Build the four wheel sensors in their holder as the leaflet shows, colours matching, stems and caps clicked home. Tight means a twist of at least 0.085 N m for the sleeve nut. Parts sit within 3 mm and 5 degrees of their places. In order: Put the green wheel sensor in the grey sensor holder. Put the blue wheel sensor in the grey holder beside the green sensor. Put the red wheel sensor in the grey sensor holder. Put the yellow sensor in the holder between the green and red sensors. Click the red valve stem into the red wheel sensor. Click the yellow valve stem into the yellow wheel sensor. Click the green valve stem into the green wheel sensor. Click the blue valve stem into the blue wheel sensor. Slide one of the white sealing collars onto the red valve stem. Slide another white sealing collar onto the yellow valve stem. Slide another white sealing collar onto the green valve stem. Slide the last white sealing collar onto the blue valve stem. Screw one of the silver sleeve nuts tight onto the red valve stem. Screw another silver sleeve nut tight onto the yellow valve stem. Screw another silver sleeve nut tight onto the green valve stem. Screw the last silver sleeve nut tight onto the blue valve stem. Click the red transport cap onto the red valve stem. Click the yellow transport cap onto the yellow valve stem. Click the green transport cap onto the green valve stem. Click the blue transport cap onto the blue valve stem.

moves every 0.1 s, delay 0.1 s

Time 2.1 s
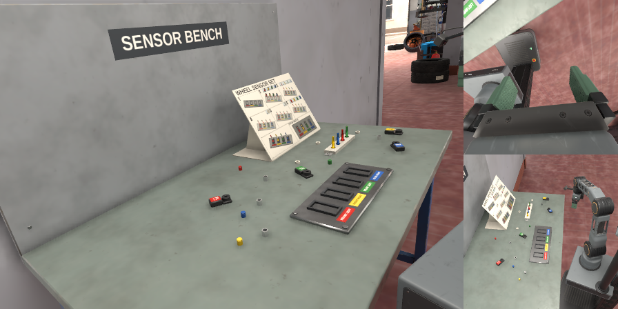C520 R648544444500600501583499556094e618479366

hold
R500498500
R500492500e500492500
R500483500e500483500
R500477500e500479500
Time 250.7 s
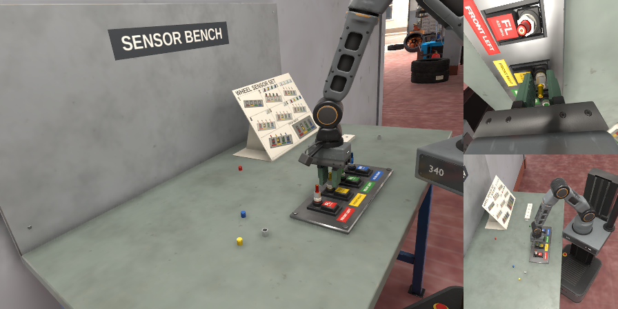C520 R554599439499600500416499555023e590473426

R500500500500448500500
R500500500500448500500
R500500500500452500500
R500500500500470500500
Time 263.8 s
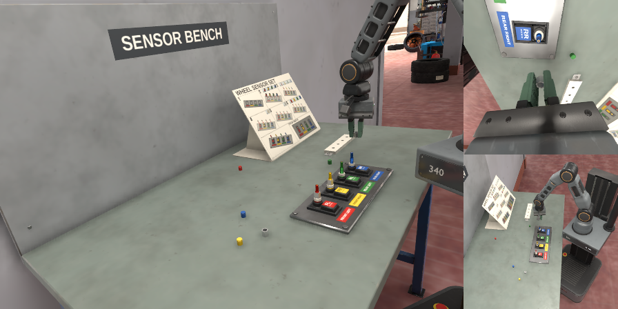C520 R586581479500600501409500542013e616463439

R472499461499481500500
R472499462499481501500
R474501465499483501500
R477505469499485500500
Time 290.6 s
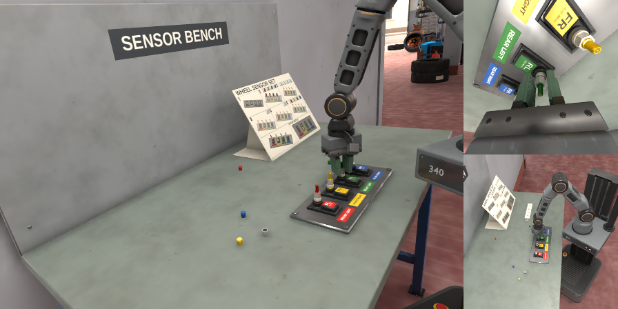C520 R567598454500600500401500485023e597471435

R500500500500500500500
hold
hold
hold
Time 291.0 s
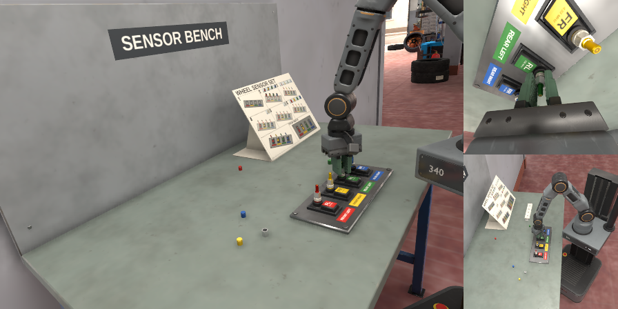C520 R567598454500600500401500485017e597471435

hold
hold
R500500500500522500500
R500500500500545500500
R500500500500552500500
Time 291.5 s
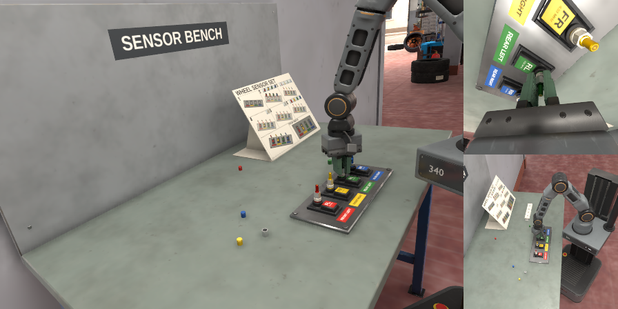C520 R567598454500600500400500499013e597471435

R500500500500552500500
R500500500500552500500
R500500500500552500500
R500500500500552499500
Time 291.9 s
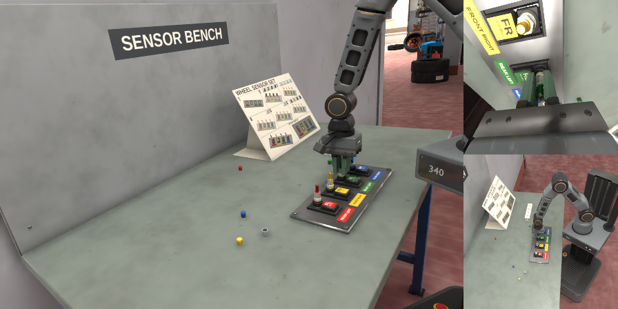C520 R567598454499600500430499571013e597471435

R500500500500552499500
R500500500500552500500
R500500500501552500500
R499500500500552500500
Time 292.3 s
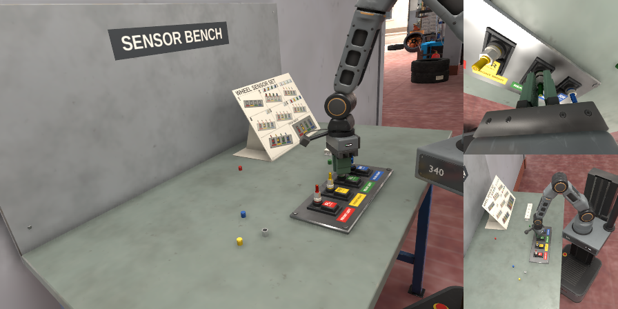C520 R567598454500600500502500600013e597471435

R499500500500552500500
R500500500500552500500
R500500500500552500500
R500500500500552500500
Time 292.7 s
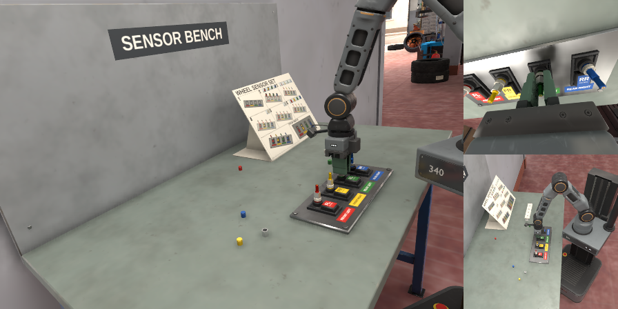C520 R567598454500600500573500568013e597471435

R500500500500550500500
R500500500500538500500
R500500500500524500500
R500500500500518500500
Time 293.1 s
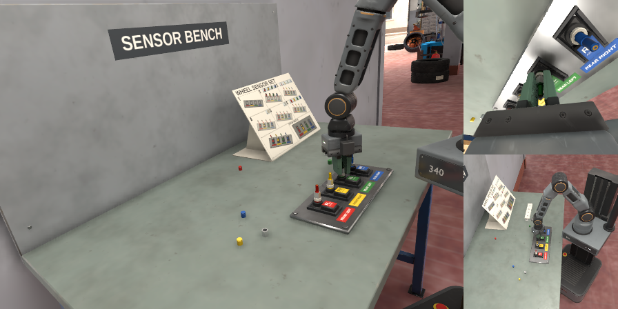C520 R567598454499600500600501509013e597471435

R500500500500517499500
R500500500500517499500
R500500500501519500500
R500500500501532500500
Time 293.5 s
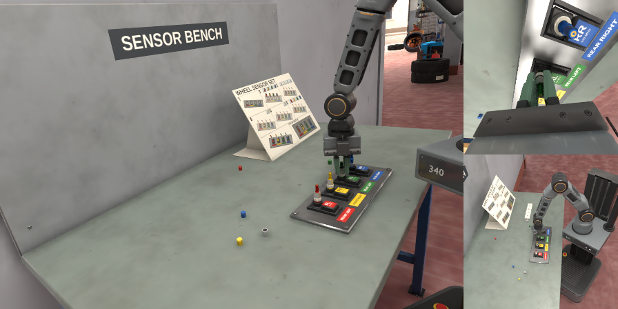C520 R567598454500600500597500476013e596471435

R500500500500545500500
R500500500500551500500
R500500500500552500500
R500500500500552500500
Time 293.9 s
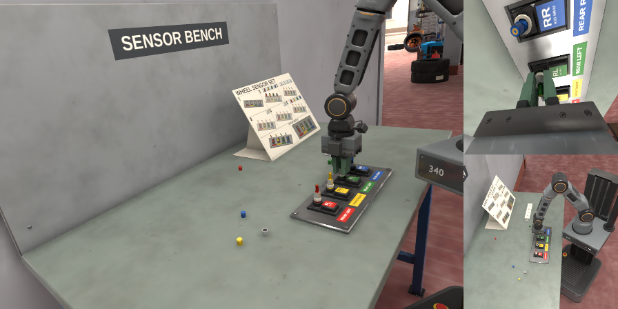C520 R567599454500600500565500424013e596471435

R500500500500552500500
R500500500501552500500
R500500500501549500510
R500500500500530500500
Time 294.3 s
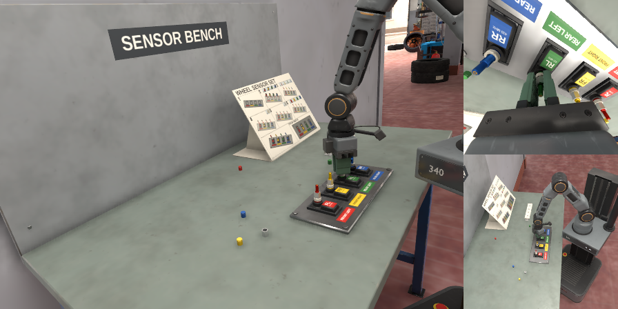C520 R567599454499600500491500400013e596471435

R500500500500510500500
hold
hold
hold
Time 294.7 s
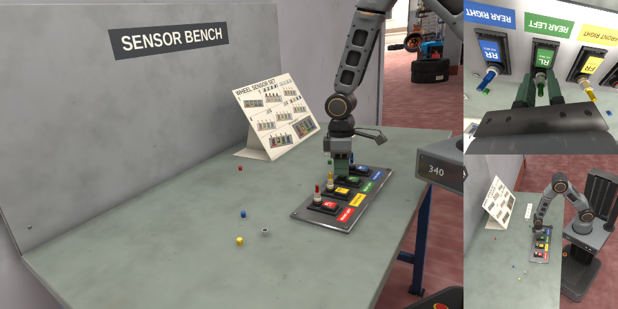C520 R567599454499600501464500407023e597471435

hold
hold
R500500500500478500500
R500500500499455500500
R500500500499448500500
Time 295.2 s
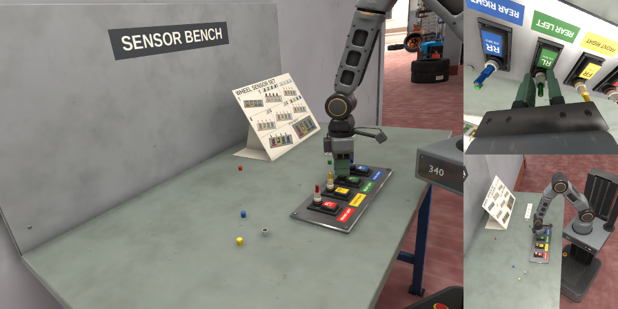C520 R567599454499600500488500401023e596471435

R500500500500448500500
R500500500500448500500
R500500500500448500500
R500500500500448500500
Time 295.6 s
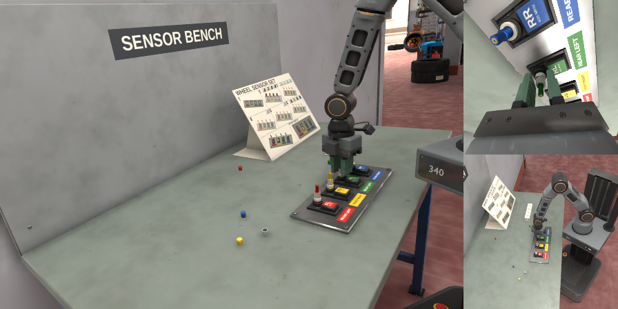C520 R567599454500600500563500422023e596472435

R500500500500448500500
R500500500499448500500
R500500500499448500500
R500500500500448501500
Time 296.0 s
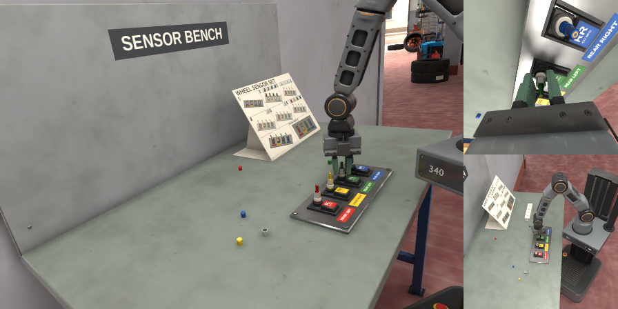C520 R567599454500600500598500481023e596472435

R500500500500447501500
R500500500500448500500
R500500500500448500500
R500500500500448500500
